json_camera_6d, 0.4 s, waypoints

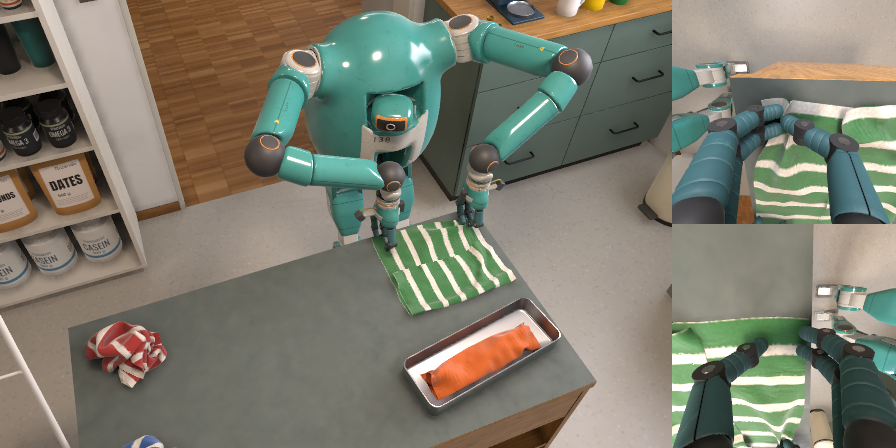R 128 41 1583, 0 65 76, -32 -72 62, 32, tips 0 -26 145, 12 25 147, -12 21 147. L 362 -6 1627, 1 65 76, 33 71 -62, 0, tips 0 5 140, 12 -9 143, -12 -8 143. Base. Camera 2101, -1 -66 -76
{"right": {"position": [0.128, 0.041, 1.583], "rotation": [-0.947, 0.245, -0.208, -0.321, -0.717, 0.619], "gripper": 0.032, "thumb": [0.000, -0.026, 0.145], "index": [0.012, 0.025, 0.147], "middle": [-0.012, 0.021, 0.147]}, "left": {"position": [0.362, -0.006, 1.627], "rotation": [0.945, -0.253, 0.209, 0.328, 0.713, -0.620], "gripper": 0.000, "thumb": [0.000, 0.005, 0.140], "index": [0.012, -0.009, 0.143], "middle": [-0.012, -0.008, 0.143]}, "base": [0.000, 0.000, 0.000]}

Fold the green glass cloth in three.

{"right": {"position": [0.128, 0.045, 1.584], "rotation": [-0.948, 0.245, -0.205, -0.319, -0.708, 0.630], "gripper": 0.000, "thumb": [0.000, 0.002, 0.134], "index": [0.012, 0.001, 0.139], "middle": [-0.012, -0.002, 0.138]}, "left": {"position": [0.362, -0.003, 1.629], "rotation": [0.944, -0.254, 0.209, 0.329, 0.711, -0.621], "gripper": 0.000, "thumb": [0.000, -0.009, 0.133], "index": [0.012, 0.004, 0.138], "middle": [-0.012, 0.004, 0.138]}, "base": [0.000, 0.000, 0.000]}
